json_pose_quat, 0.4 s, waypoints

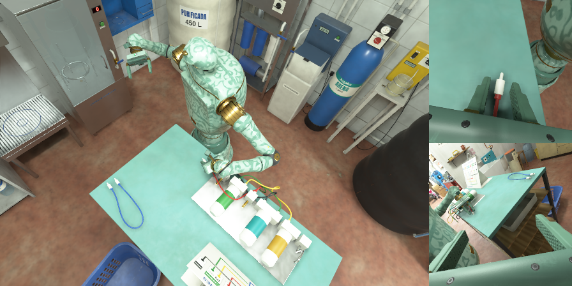R 331 -288 217, 33 89 -31, 86 -41 -29, 110. L 256 290 26, 1 -67 -74, -100 -2 0, 33. Base. Camera 636 742 1186, -36 -38 -85, -82 56 9
{"right": {"position": [0.331, -0.288, 0.217], "rotation": [0.409, -0.726, -0.354, -0.424], "gripper": 0.110}, "left": {"position": [0.256, 0.290, 0.026], "rotation": [0.252, 0.665, -0.655, 0.256], "gripper": 0.033}, "base": [0.000, 0.000, 0.000]}

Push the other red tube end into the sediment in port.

{"right": {"position": [0.331, -0.286, 0.217], "rotation": [0.409, -0.726, -0.355, -0.424]}, "left": {"position": [0.256, 0.290, 0.015], "rotation": [0.258, 0.662, -0.652, 0.264]}}
